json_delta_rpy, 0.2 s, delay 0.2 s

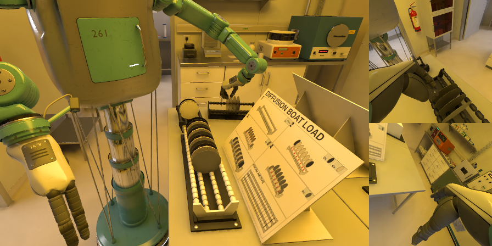R 487 -274 212, 0 0 -100, 100 0 0, 96, tips 15 -12 123, 21 106 124, 4 106 125. L 203 523 138, -24 41 -88, 72 68 12, 6, tips 16 -36 124, 21 -57 126, 4 -58 126. Base. Camera 787 -267 517, -66 56 -50, 64 77 1

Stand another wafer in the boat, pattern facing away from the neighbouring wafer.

{"left": {"position": {"x": -4.0, "y": 4.2, "z": -10.5}, "grip": 0.06}}
